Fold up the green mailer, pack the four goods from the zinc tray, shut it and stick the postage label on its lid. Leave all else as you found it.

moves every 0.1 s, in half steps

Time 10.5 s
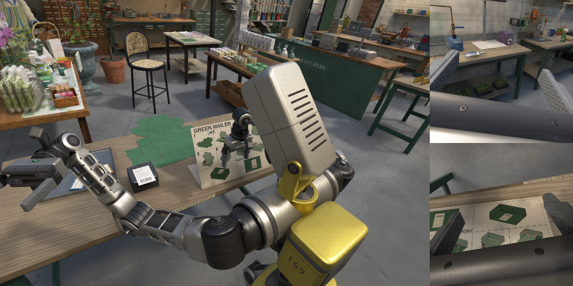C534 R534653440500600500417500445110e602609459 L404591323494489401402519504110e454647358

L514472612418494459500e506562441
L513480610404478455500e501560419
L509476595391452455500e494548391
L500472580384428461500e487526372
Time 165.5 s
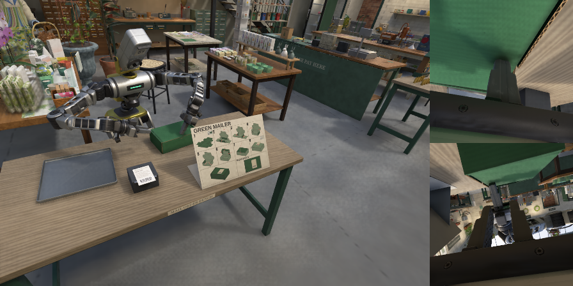C534 R424665512573542554438507578024e315650502 L464682534460587470560499420000e480629622

R523500484424476451500 L499508502e499494502
R527504484424472451500 L492498516
R526502486424470451500 L484482534
R526498486422472450500 L475458554
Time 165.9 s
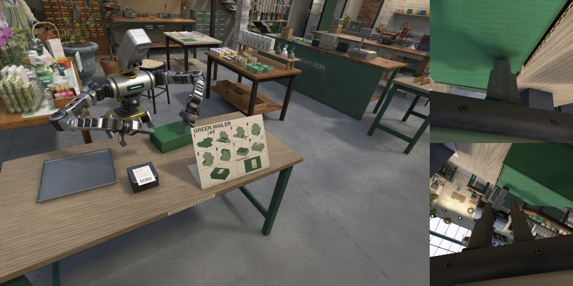C534 R429665509578543545439567542024e317652502 L461679539460587470560500420000e481627626

R525498485422472450500 L468440569
R525500485424472451500 L464436578
R525500485429474454500 L467440575
R515500492454484470500 L478462547
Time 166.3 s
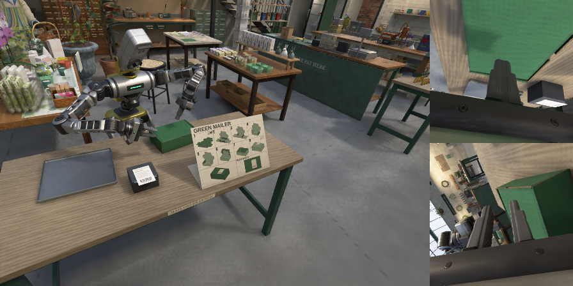C534 R434665506584538539464593488024e319657502 L455666554461587469560499420000e483620641

L492484516
hold
R500500500500500500500 L500500500
hold
hold
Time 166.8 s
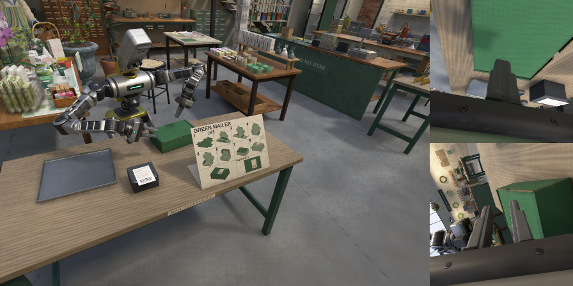C534 R435665505585537538466593484024e319658503 L454666555460587470560500420000e483619643

R498500499
R494500499 L496500498 B501500502
R488500501 L491500500500502500500 B503500505
R485500504500502500500 L488500503 B506500509
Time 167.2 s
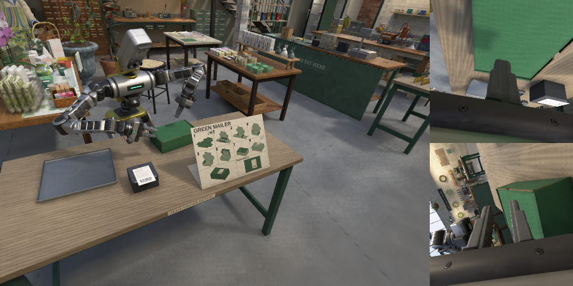C534 R434665506584537539467593484024e319658502 L454666555460587470560500420000e484619643

R481500507 L485500504500502500500 B508500513
R475500506500504500500 L479500501500504500500 B509500516
R467500504500504500500 L475500502500504500500 B511500518
R460500501500506500500 L470498499500506500500 B512500520
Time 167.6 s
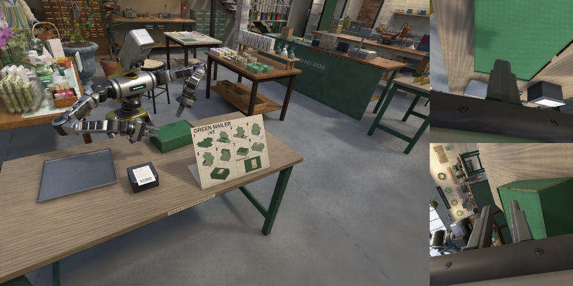C534 R437665507584537541467593483024e321656498 L455666557461587469562500422000e485618645

R458500500500506500500 L469500496500506500500 B513500521
R455500501500506500500 L465500495500506500500 B512500521
R452500499500506500500 L465500495500508500500 B512501521
R453500498500508500500 L466500493500508500500 B512501520
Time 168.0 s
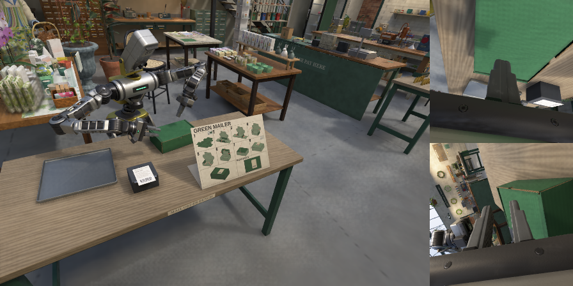C534 R438665508583537541467593483024e321653495 L456666558462587469563500422000e487617647

R455500497500508500500 L468500492499508502500 B511500519
R459502494502506501500 L470500488500508500500 B510500516
R461500493502506501500 L472500489500508500500 B508500513
R469500495500506500500 L478500490500506500500 B506500510
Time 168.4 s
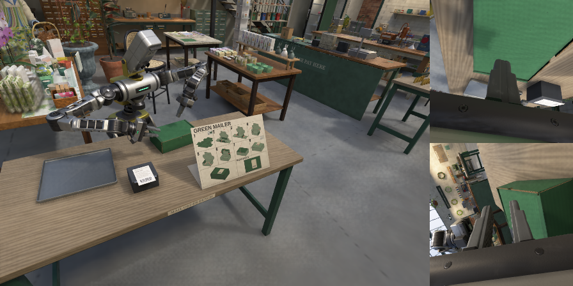C534 R438665507583537541467593484024e320647493 L456666557461587469562500422000e488617645

R477500493 L485500491500504500500 B503500506
R484500492500504500500 L489500490500504500500
R488500492 L493500492
R491500496500502500500 L496500494500502500500
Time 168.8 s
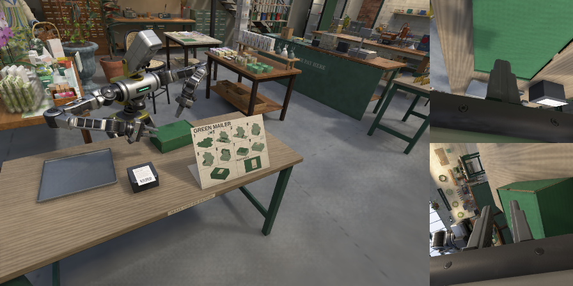C534 R435665506584537539466593485024e318643494 L454666555460587470561500420000e488617643

R495500497
L499500497
hold
hold
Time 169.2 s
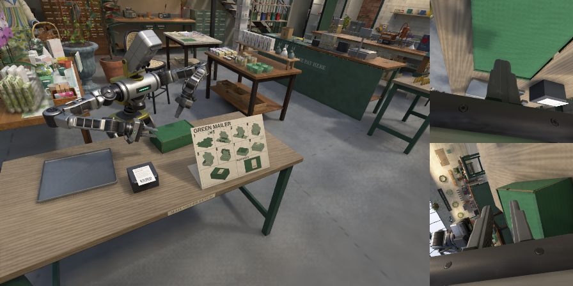C534 R435665506584537539466593484024e317643494 L454666555460587470560500420000e488616642

R495500491500502500500 L500500500
R471500449500512500500
R445500401500524500500
R431498377500528500500
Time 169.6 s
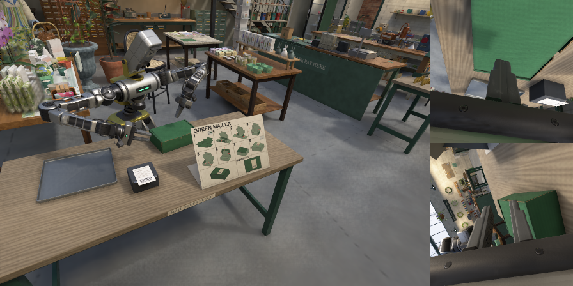C534 R427665491588537529465593489024e312637497 L454666555460587470560500420000e488616642

R432498376500530500500
R437500375499528502500
R445502377499526502500
R474506375500518500500
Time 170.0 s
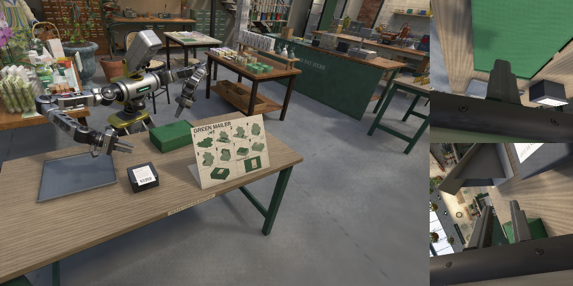C534 R414664465592537511463593495024e306631502 L454666555460587470560500420000e488616642

R506512375500510500500
R526518378
R535518382500502500500
R538524394501502498500e606566457
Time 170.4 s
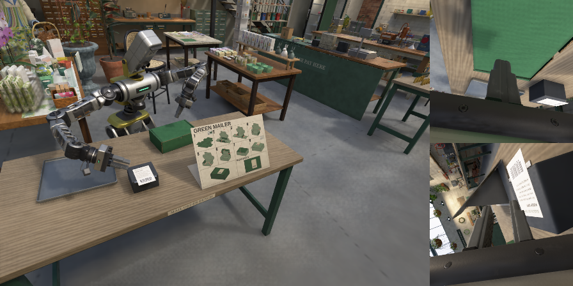C534 R419668439593537509464593497024e321646492 L454666555460587470560500420000e488616642

R536530409500502496500e608544467
R527542438500502491500e586538481
R515566472501500483500e554546499
R506562492501500483500
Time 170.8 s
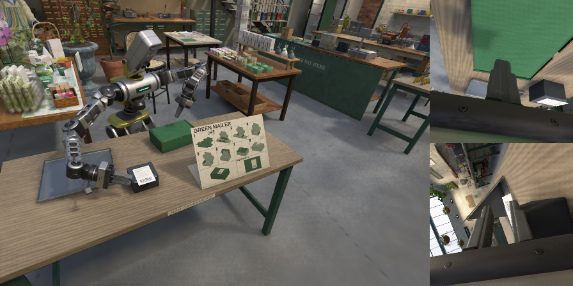C534 R423679428596528509472596498024e339656488 L454666555460587470560500420000e488616642

R503534499500502491500
hold
hold
R500500500500500500500
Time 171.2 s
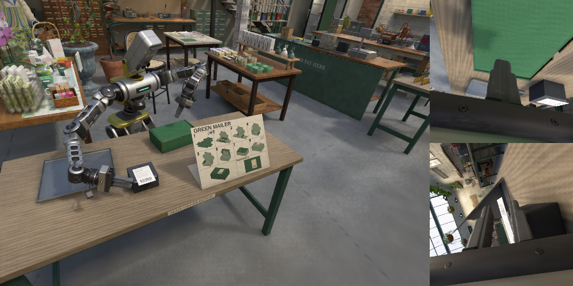C534 R423681428596526508474597498024e340658488 L454666555460587470560500420000e488616642

R513504501
R532508502
R548512505
R551514504
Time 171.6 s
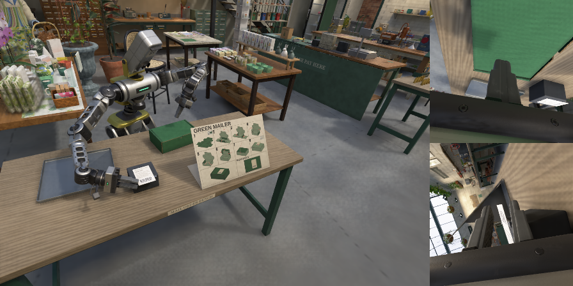C534 R431683428596526508474597498024e344660488 L454666555460587470560500420000e488616642

R540512503
hold
hold
hold
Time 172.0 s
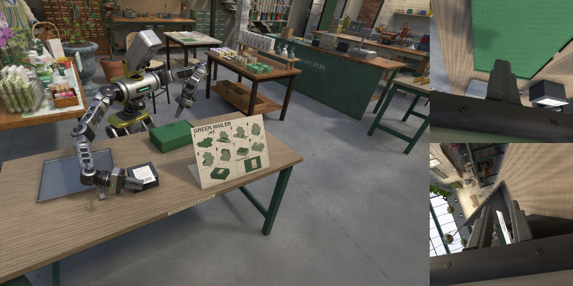C534 R434684429596526508474597498024e349661488 L454666555460587470560500420000e488616642

hold
R500500500500500500476
hold
hold
